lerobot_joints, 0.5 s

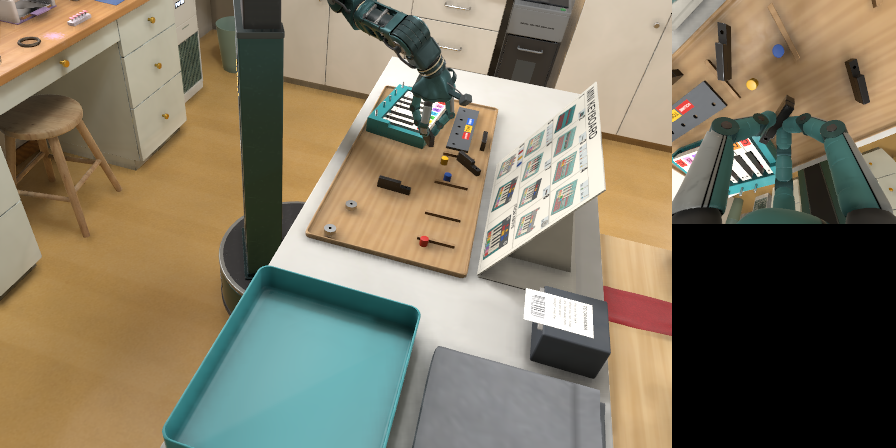R joints 71 0 96 39 -82 108, 255 -287 885, 2 -1 -100, -100 -1 -2, 6, tips 0 -19 152, 6 4 148, -6 4 148. Torso joints 827. Base. Camera -197 -1381 1575, 17 74 -65, 98 -17 7
{"j1.pos": 70.6, "j2.pos": 0.5, "j3.pos": 95.9, "j4.pos": 38.6, "j5.pos": -82.1, "j6.pos": 108.0, "grip.pos": 4, "thumb_x.pos": 0.0, "thumb_y.pos": -19.1, "thumb_z.pos": 152.4, "index_x.pos": 6.4, "index_y.pos": 3.7, "index_z.pos": 147.6, "middle_x.pos": -6.3, "middle_y.pos": 3.6, "middle_z.pos": 147.9, "t1.pos": 826.9, "forward.pos": 0.0, "left.pos": 0.0, "turn_left.pos": 0.0}

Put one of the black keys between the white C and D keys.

{"j1.pos": 64.2, "j2.pos": -8.5, "j3.pos": 103.9, "j4.pos": 41.1, "j5.pos": -108.5, "j6.pos": 76.6, "grip.pos": 0, "thumb_x.pos": 0.0, "thumb_y.pos": -2.4, "thumb_z.pos": 143.9, "index_x.pos": -2.5, "index_y.pos": -2.3, "index_z.pos": 141.7, "middle_x.pos": 3.6, "middle_y.pos": -2.3, "middle_z.pos": 141.9, "t1.pos": 826.9, "forward.pos": -0.2, "left.pos": 0.0, "turn_left.pos": 0.0}
